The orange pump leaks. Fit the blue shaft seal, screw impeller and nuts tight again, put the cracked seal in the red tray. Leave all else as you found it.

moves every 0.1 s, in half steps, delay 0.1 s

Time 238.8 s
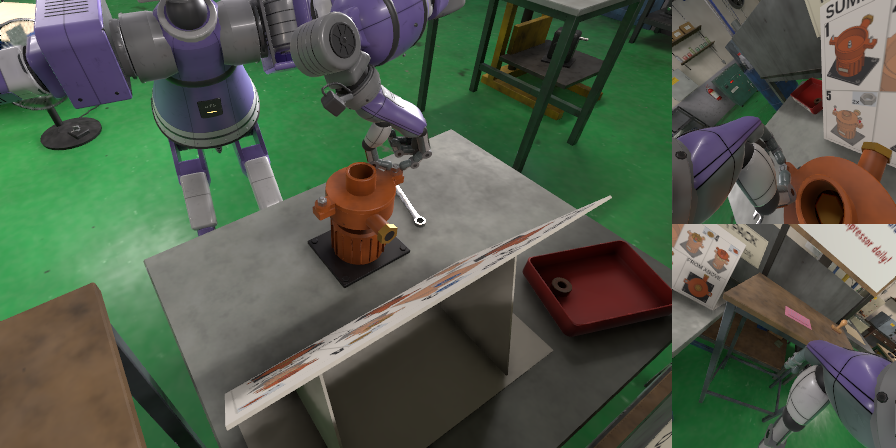C545 R357585342500600500536500407096t515488623i521606624m504606625r487607622e312584409 L521604382500600500400500495003t518468606i519442608m506456574r490460566e539554442

L502500499500612500500t500497499i501504498m500500497r500500497
L502502499500616500500i501505498m500500497r500500497e542556595
L502502499500620500500t500496498m500500497
L501502497500614500500i501506497m500500497r500500497
L499502498500614500500t500496498m500500497r500499497
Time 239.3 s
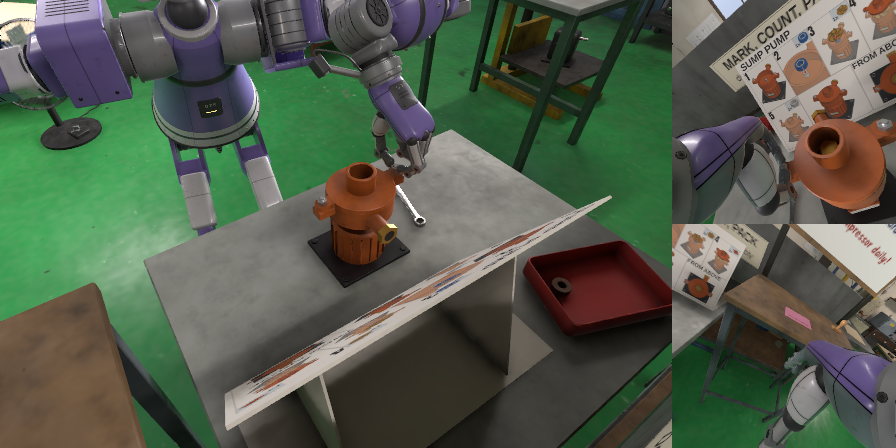C545 R357585342500600500536500407096t515488623i521606624m504606625r487607622e312584409 L522604381500600501441499581002t518466606i519442608m506456569r490460561e549564464

L499502498498608501500m500500497
L499502498499602503500m500500497r500499497
L499502498499600503500i501507497m500500497r500499498e500508493
L499500498499586503500t500497499i501505498m500500499
L500500500498534501500t500499500i500501500m500500501r500500501
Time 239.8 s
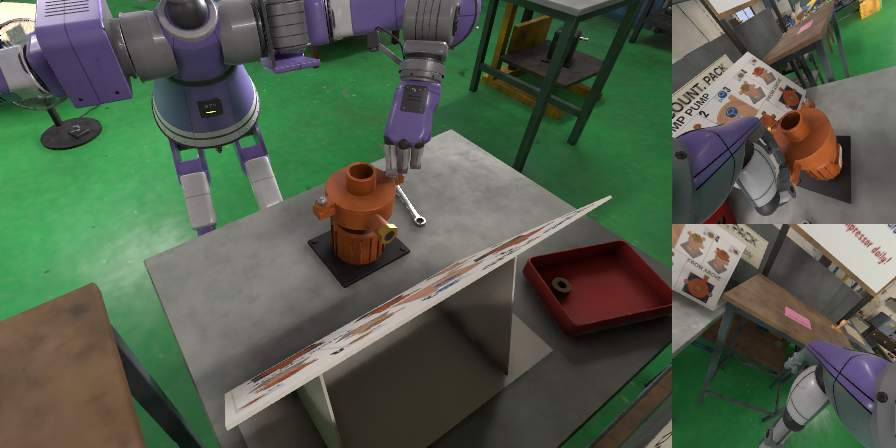C545 R357585342500600500536500407096t515488623i521606624m504606625r487607622e312584409 L521604381501600500536499593002t518466606i518442608m506456564r490458557e551570472

L500498500500476500500t500501500i500499500m500500502
L501500502500432500500t500502500i500498500
L501500502500408500500t500503500i500498500
L501500502500398500500t500503500i500497500
L501500502500394500500i499497500
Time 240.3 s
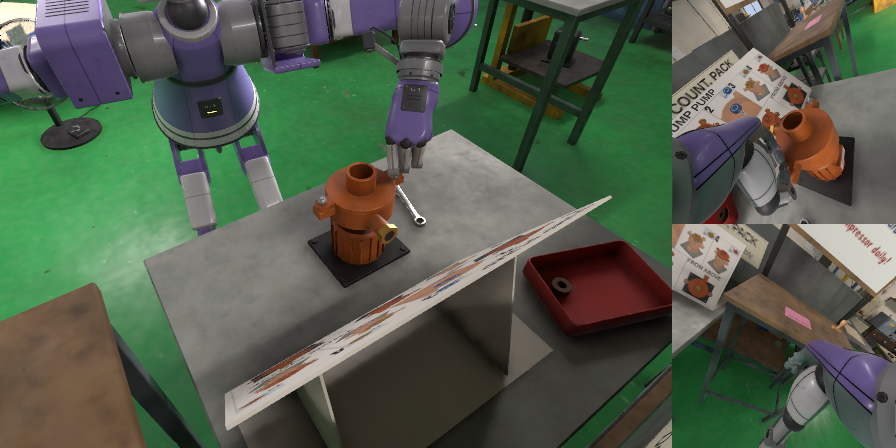C545 R357585342500600500536500407096t515488623i521606624m504606625r487607622e312584409 L522604381501600500512499599005t518468606i518440608m506456566r490458558e551570473

L501498502498392501500i499497500
L498498501498386501500t499500500i500500499m500500505r500501505
L498500501500382500500t499495500i501505499m500500509r500502508e474460404
L498502501502382499500i501505500
L497500502502382499500i500505500r500500504e459466400
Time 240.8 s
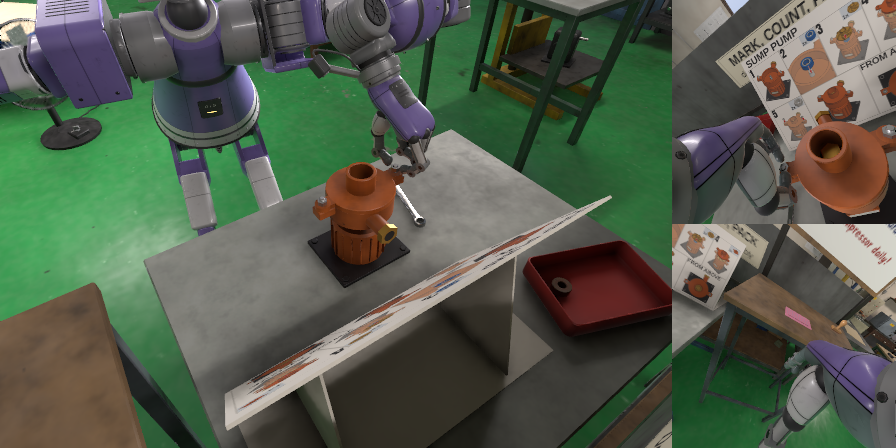C545 R357585342500600500536500407096t515488623i521606624m504606625r487607622e312584409 L522604382499600499421499562006t518469606i518439608m506457570r490460562e548564458

L497504502504384499500t500502500i500505500e447448410
L498504501503424498500t501500499i500502499e457446447
L500500500502492499500t501498499i501503498m500500498r500500498
L500500500503552501500t501496498i501503497m500500497r500500497
L502500499503592501500t501495498i501505497
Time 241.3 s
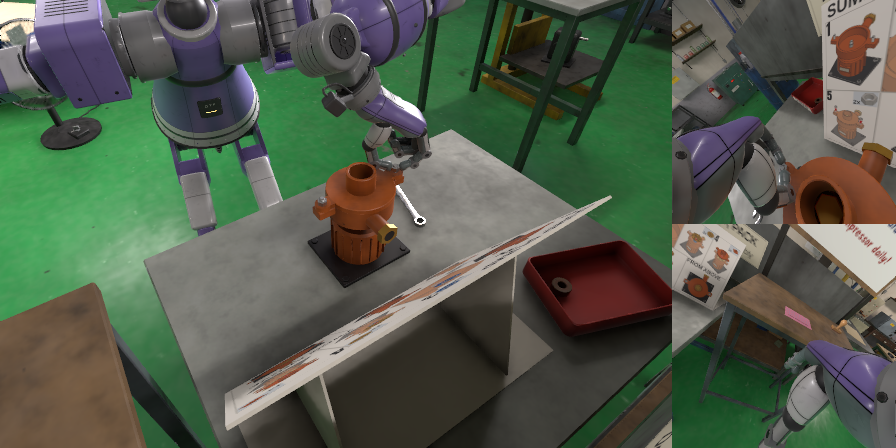C545 R357585342500600500536500407096t515488623i521606624m504606625r487607622e312584409 L521604382500600499400500494003t517467606i518443608m506456574r490460566e539554442

L502500499500610500500t500494498i501506498m500500497r500500497e543528592
L502502499498616501500m500500497r500500497e544550601
L502502499500618500500i501506497m500500497
L502502499500620500500m500500497r500500497
L499502498500612500500
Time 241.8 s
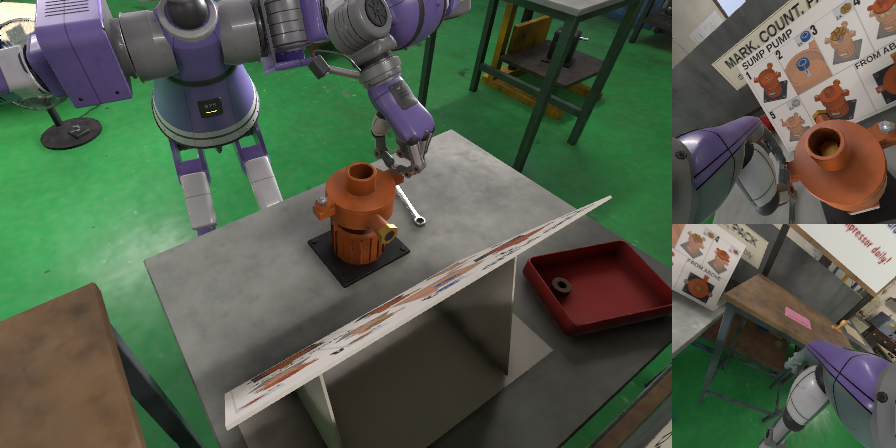C545 R357585342500600500536500407096t515488623i521606624m504606625r487607622e312584409 L522604381500600501440500580002t518466606i519443608m506456569r490460561e549563464

L499502498498606501500m500500497r500499497
L499502498499604503500
L500502500501600502500t500495497i501507497m500500497r500499498
L499502498499588503500t500496498i501505498
L499500498499540503500t500499499i500502499m500500501r500500501
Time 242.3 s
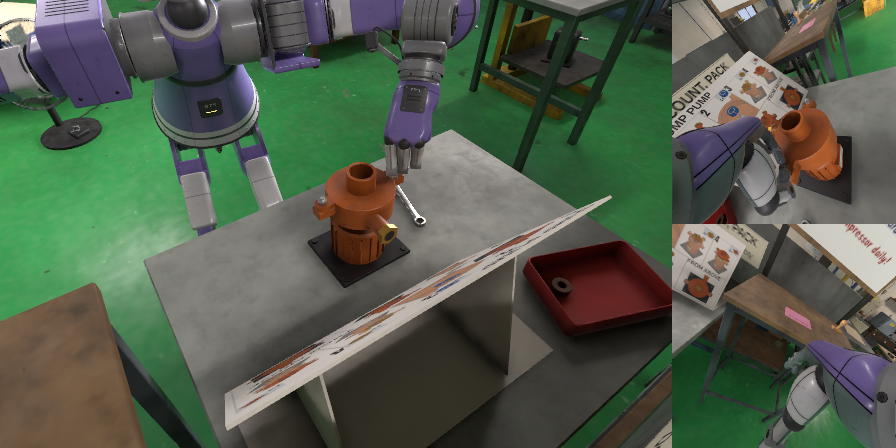C545 R357585342500600500536500407096t515488623i521606624m504606625r487607622e312584409 L521604381501600501535499594002t518466606i518442608m507456565r490459557e551571472

L502498499500482500500t500501500i500499500e500492510
L501498502500436500500i500498500
L502500503501410502500t500503500i500498500
L502502503501400502500t500503500i500497500
L501500502500396500500t500503500i500496500
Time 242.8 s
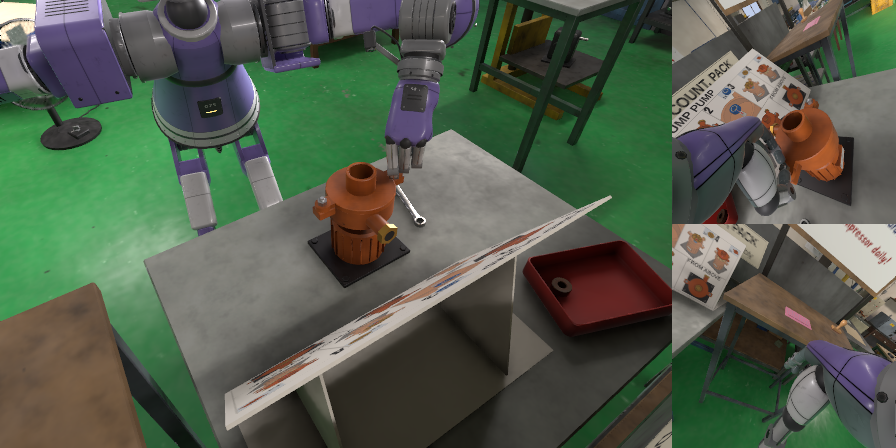C545 R357585342500600500536500407096t515488623i521606624m504606625r487607622e312584409 L522604381500600501513499599004t518467606i518440608m507456566r490459558e551570473

L498500501499390498500
L498498501499388498500i499497500m500500502r500501501
L498498501500384500500t500495500i500505500m500500508r500501508
L498500501500384500500
L496502501502382499500e456456399
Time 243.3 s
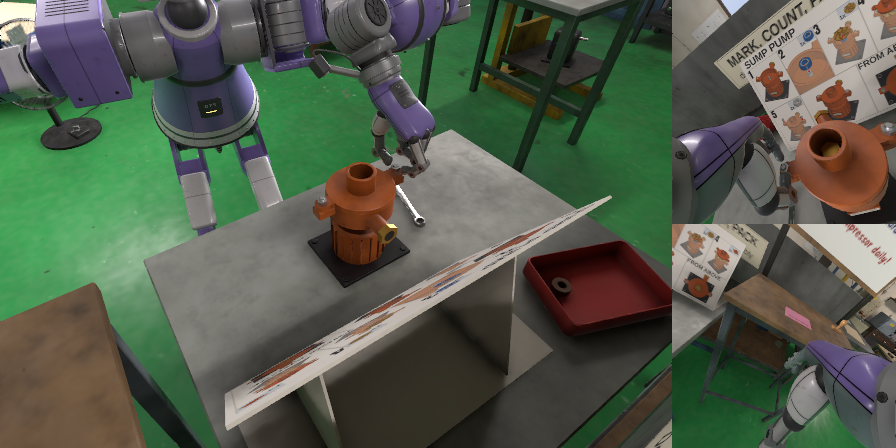C545 R357585342500600500536500407096t515488623i521606624m504606625r487607622e312584409 L522603382499600500423500563008t518470606i518437608m507456569r490460560e548564458

L496504501504384499500t500502500i501506500e443432413
L498502501503408498500t500501500i500502499e449438438
L498500501502454499500t500499499i500503498m500500499r500500499
Lt501496498i501504497m500500497r500500497
Lt500495498i501505497
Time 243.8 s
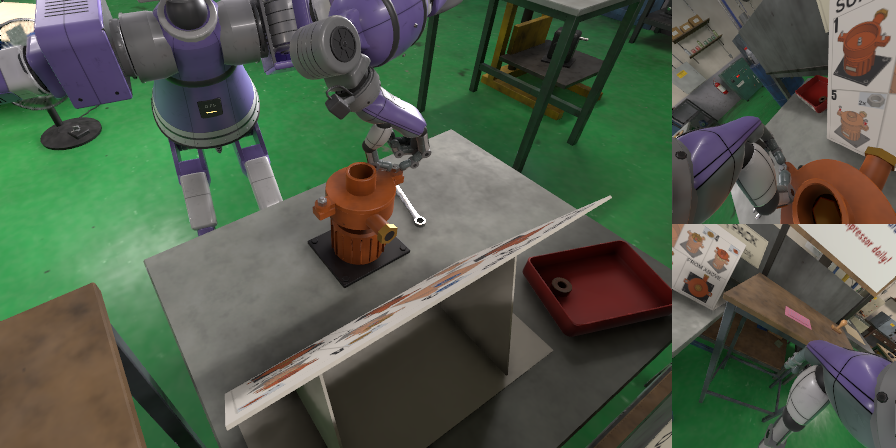C545 R357585342500600500536500407096t515488623i521606624m504606625r487607622e312584409 L521604382500600499401500485004t518468606i518442609m507456574r490460566e538552440

Lt500494498i501507497m500500497r500500497
Lm500500497r500500497
L500500500502504499500m500500497
L500500500500520500500m500500497r500500497
L500502500500542500500m500500497r500500497
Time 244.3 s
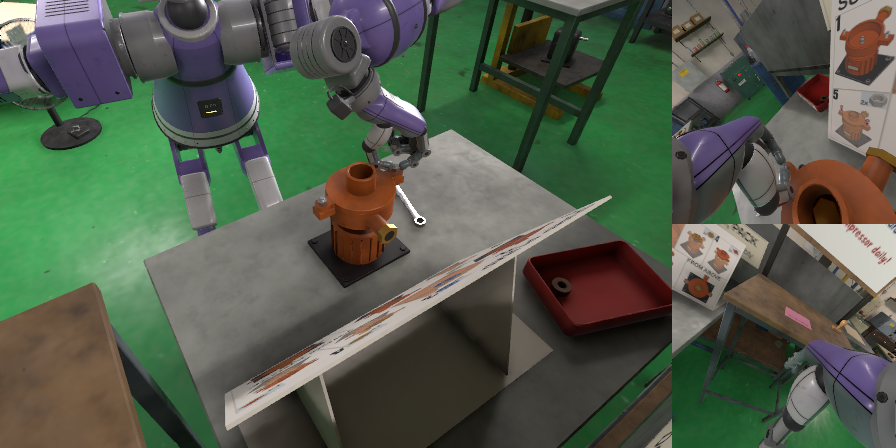C545 R357585342500600500536500407096t515488623i521606624m504606625r487607622e312584409 L521604382500600500401500484002t518466606i518442609m507456569r490459561e538552440

L502502499500574500500e528504556
L502502499500600500500m500500497r500499497
L502502499500614500500e548550593
L502502499501616502500e546574592
L502502499500618500500m500499498r500499499
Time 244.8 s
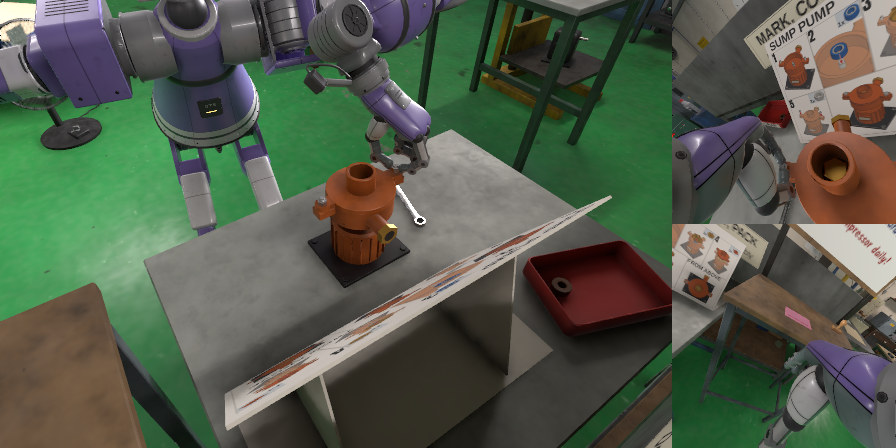C545 R357585342500600500536500407096t515488623i521606624m504606625r487607622e312584409 L521604382500600500416500554002t518466606i518442609m507456565r490459557e546557456

L502502499500614500500
L499502498498610501500
L499502498498602501500
L500502500499600503500e501512509
L500502500501602502500
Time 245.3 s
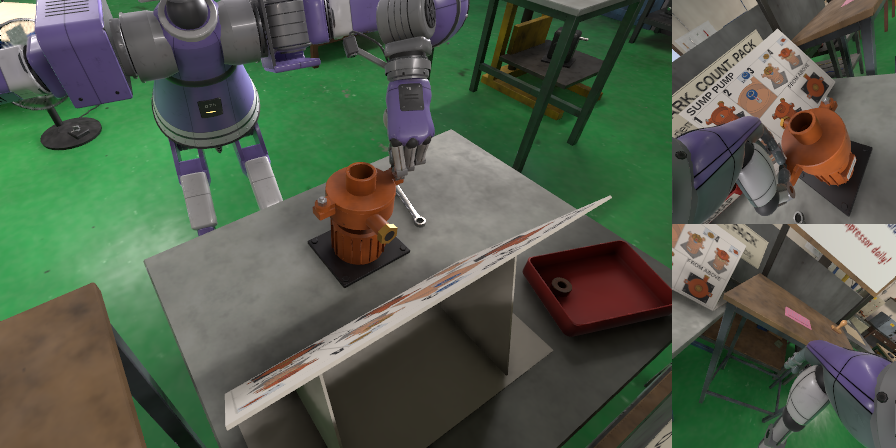C545 R357585342500600500536500407096t515488623i521606624m504606625r487607622e312584409 L521604381501600500505499600002t518466606i518442609m507455563r490458556e551570473

L499500498498572501500t500498499i501505498
L502500499498516501500t500499500i500501500
L503500501501462502500t500501500i500499500
L502500503501424502500t500502500i500498500
L502500503500404500500t500503500i500497499e498484511
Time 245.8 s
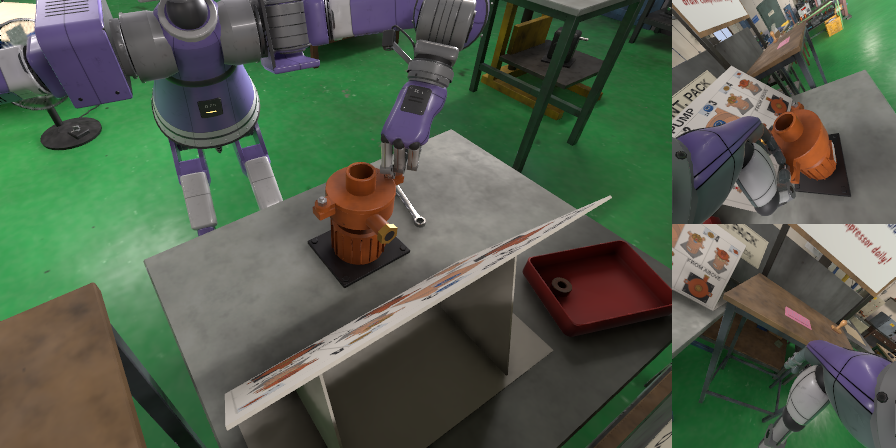C545 R357585342500600500536500407096t515488623i521606624m504606625r487607622e312584409 L521604381500600500541500591003t518466606i518442609m507455563r490458556e551571472

L501500502500396500500t500503500i500497500
L498498501500396500500t500503500i499496500e496488459
L498500501500392500500t500501500i499496500m500500501r500500501
L498500501500386500500t500498500i500504499m499501511r500502510e481466414
L498500501499384498500t500495500i501506499
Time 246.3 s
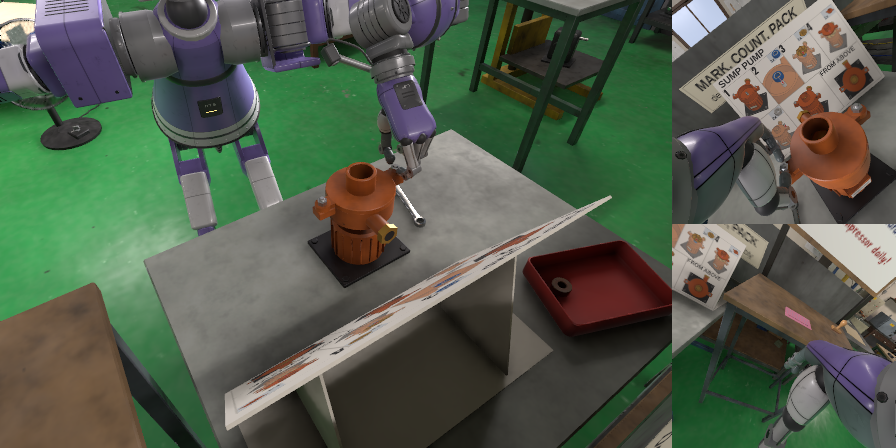C545 R357585342500600500536500407096t515488623i521606624m504606625r487607622e312584409 L522604382499600501448499586009t518470606i517436609m507455563r490458556e550567466

L498500501501380497500e463464395
L498502501503384501500t500496500i501505500m500500503e454460403
L497502502503392501500t500501499i500501499e449450421
L498502501503444498500t500498498i500503498m500500499r500500499e467458462
L500502500503508498500t501497498i501503497m500500497r500500497
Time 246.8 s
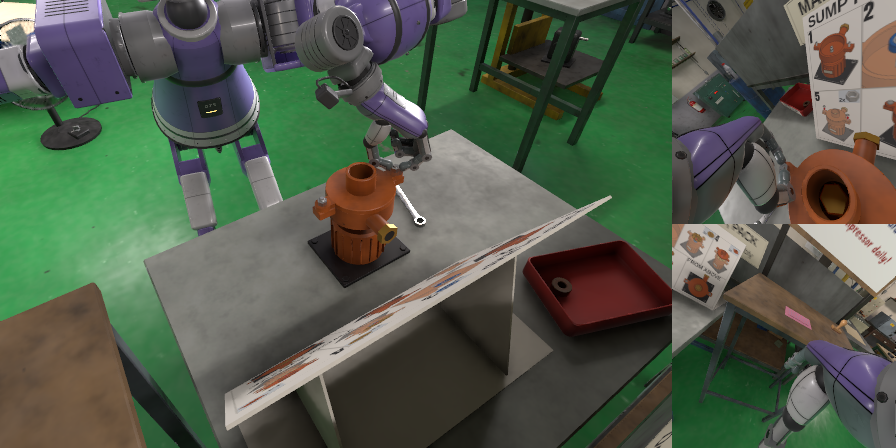C545 R357585342500600500536500407096t515488623i521606624m504606625r487607622e312584409 L521604382499600499400499497002t517467606i519442608m506457574r490460566e540556442

L500502500503566501500i501504498
L502502499501600502500t501495499i501506498m500500497r500500497
L502502499500612500500t500495498i501507497m500500497r500500497
L502502499500616500500m500500497
L502502499501616502500m500500497r500500497
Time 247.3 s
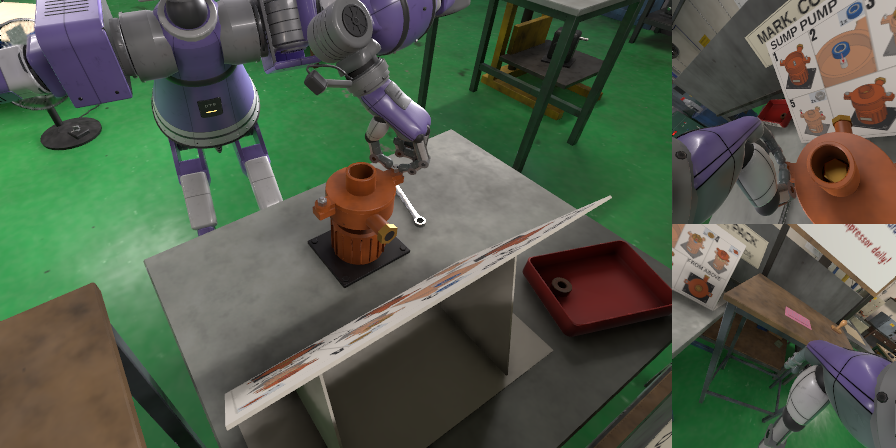C545 R357585342500600500536500407096t515488623i521606624m504606625r487607622e312584409 L521604382500600500415500552002t518466606i519442608m506456570r490460562e546558455

L502502499500616500500
L501502497498614501500m500500497r500499497
L499502498499606503500
L499502498499602503500m500500497r500499498
L499502498498600501500
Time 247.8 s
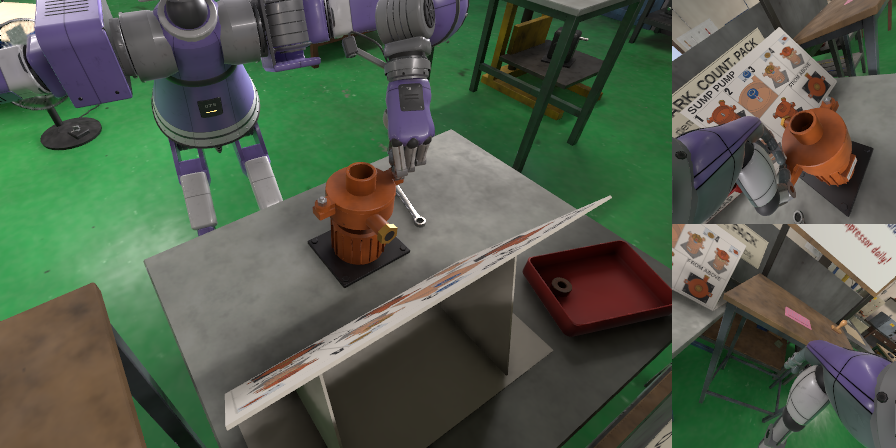C545 R357585342500600500536500407096t515488623i521606624m504606625r487607622e312584409 L521604381500600501494499600001t518466606i519442608m506456566r490459558e551569473

L499502498498578501500t500497498i501504498
L500500500498524501500t500499500i500501500m500500501
L500500500500466500500t500501500i500499500r500500501
L501500502501426502500t500502500i500498500
L502500503501406502500t500503500i500497500e499488513
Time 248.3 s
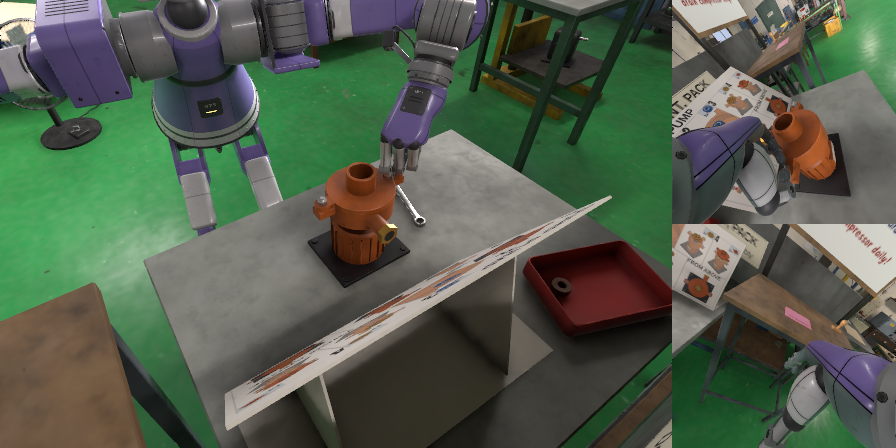C545 R357585342500600500536500407096t515488623i521606624m504606625r487607622e312584409 L521604381501600500541500591002t518466606i519442608m506456565r490458557e551571472

L501500502500400500500t500503500
L500498500499396498500i499497500
L501500502500390500500i499497499m500500501
L499500503500386500500t499499501i499502500m500500509r500501508
L498500501500384500500t499495501i500505500m500500509
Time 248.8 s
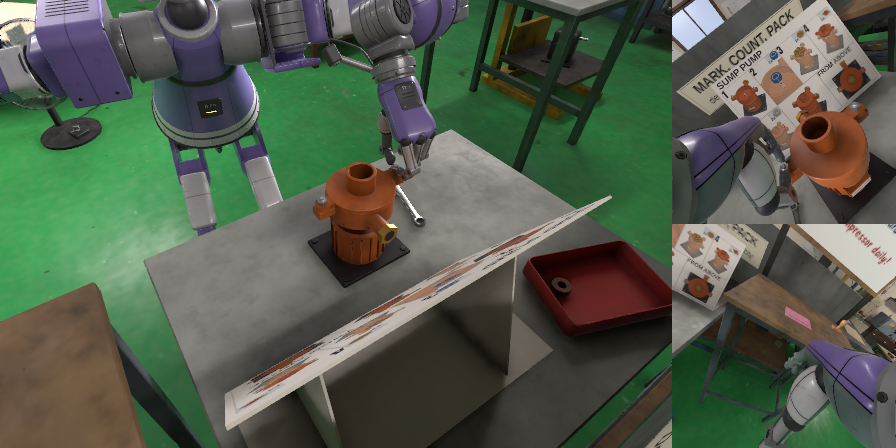C545 R357585342500600500536500407096t515488623i521606624m504606625r487607622e312584409 L522604382499600500450499587008t518470606i518437608m506456565r490458558e550566466

L497500499502384499500r500501507e465470395
L496502501502384499500t500495500i501505500e456466399
L496504501502388499500t501501499i501505499e447444418
Lt501501499i500502499
L500500500503506498500t501499498i500503498m500500499r500500498e495482503
